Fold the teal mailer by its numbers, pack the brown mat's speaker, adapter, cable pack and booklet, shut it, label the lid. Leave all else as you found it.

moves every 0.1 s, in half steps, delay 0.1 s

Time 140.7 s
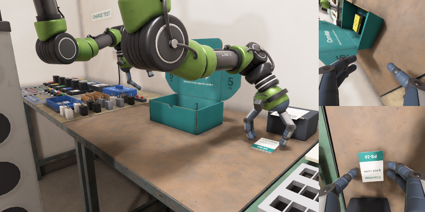C516 R579573403500600500428500569068t500457646i512542647m488542646e499504362 L484543509566571474434571526069t500544645i512457647m488457646e417505444

hold
hold
hold
Rt500508500i500492500m500492500
Rt500512500i500488500m500488500
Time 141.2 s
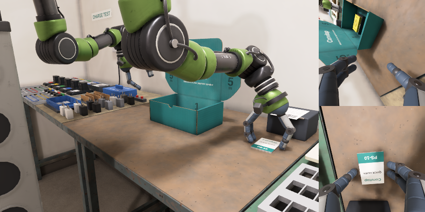C516 R579574403500600500428500569062t500460646i512539647m488539647e499504362 L484543509566571474434571526069t500544645i512457647m488457646e417505444

Rt500512500i500488500m500488500
Rt500512500i500488500m500488500
Rt500501500i500499500m500499500
Rt500506498i500495499m500496499
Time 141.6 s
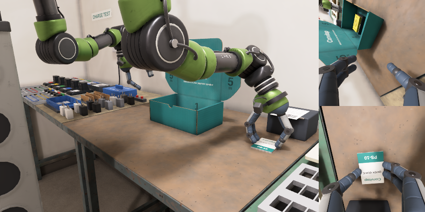C516 R579574403500600500428500569044t500469646i512531647m488530647e499503362 L484543509566571474434571526069t500544645i512457647m488457646e417505444

Rt500508498i500493499m500494499
Rt500509498i500492499m500493499
Rt500507499i500493499
Rt500508498i500493498m500493499
Rt500509498i500492498
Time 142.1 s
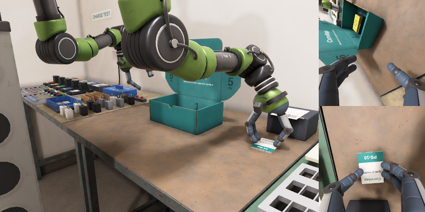C516 R579574403500600500428500569039t500472645i512529646m488528646e499503363 L484543509566571474434571526069t500544645i512457647m488457646e417505444

Rt500510497m500492498
R500500497
R500492497
R500472497
R499444499
R499422499
R497408497
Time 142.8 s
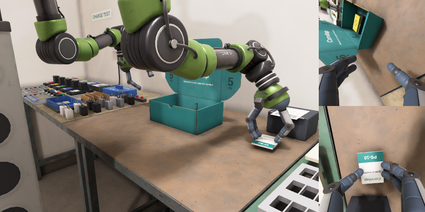C516 R579567403500600500428500569039t500472645i512529646m488529646e498504362 L484543509566571474434571526069t500544645i512457647m488457646e417505444

R497420497
R499446499
hold
hold
